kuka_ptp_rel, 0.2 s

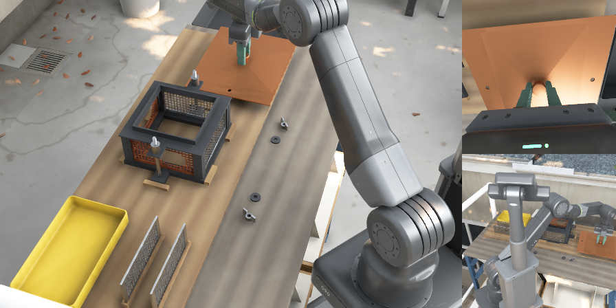R joints 92 58 44 0 78 -40, -35 -681 918, 0 0 -100, -79 -61 0, 27. Torso joints 418. Camera 689 357 1894, -37 -57 -73, -83 55 -1

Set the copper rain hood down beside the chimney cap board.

PTP_REL {A1 0.00, A2 1.05, A3 1.11, A4 0.00, A5 -2.16, A6 0.01}
GRIP(0.3)
